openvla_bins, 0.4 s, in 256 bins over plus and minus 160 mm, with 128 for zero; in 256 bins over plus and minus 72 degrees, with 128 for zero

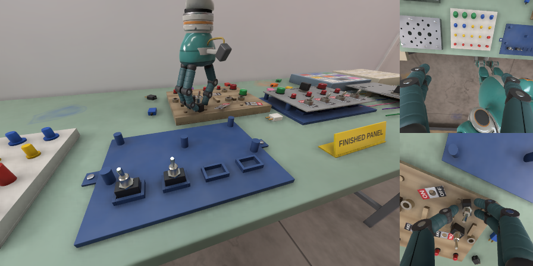R -3 -81 370, 0 83 55, -73 38 -57, 28, tips 0 -23 145, 12 22 147, -12 22 147. L -360 -179 -111, 0 84 55, 95 -16 25, 126, tips 0 75 145, 12 -74 147, -12 -74 147. Base. Head -18 33. Camera 180, 0 -84 -55

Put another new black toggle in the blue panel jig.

128 128 128 128 128 128 23 128 135 127 128 121 128 128 121 128 128 128 128 128 128 128 255 128 128 128 128 128 128 128 128 128 128 128 128 128 128
